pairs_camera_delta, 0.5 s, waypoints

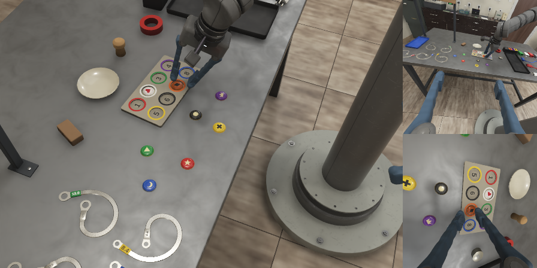R -41 -135 994, -36 48 80, -91 -37 -18, 26. L 318 9 666, -82 -3 57, 39 -75 53, 124. Camera 776, 1 -58 -82

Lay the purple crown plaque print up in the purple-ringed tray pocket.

R: position x=+145 y=+53 z=-1 rotation rx=-6.0 ry=+21.7 rz=-3.7
